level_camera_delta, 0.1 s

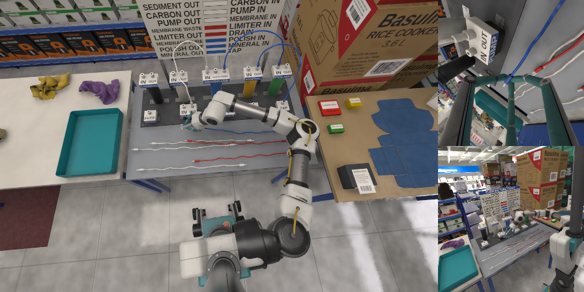R -180 875 449, -56 80 22, -4 25 -97, 5, tips 0 -15 198, 4 4 196, -5 4 196. Base. Camera 1739, 0 93 36, 100 0 0

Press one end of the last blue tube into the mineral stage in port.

R529452513519491487525t500533486i488474489m515476488 B500500500
